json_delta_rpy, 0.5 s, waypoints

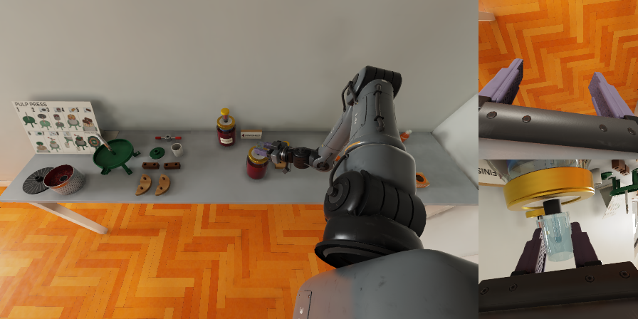R 306 -616 210, 90 -25 -37, 26 96 0, 37. L 564 343 150, 11 -9 -99, 8 -99 10, 94. Base. Head -68 54. Camera 187 -68 872, 22 -55 -81, -93 -38 0

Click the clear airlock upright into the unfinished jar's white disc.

{"right": {"grip": 0.64}, "left": {"position": {"x": 0.1, "y": -0.1, "z": -0.4}}, "base": {"forward": 0.0, "left": -0.1, "turn_left": 0.0}}
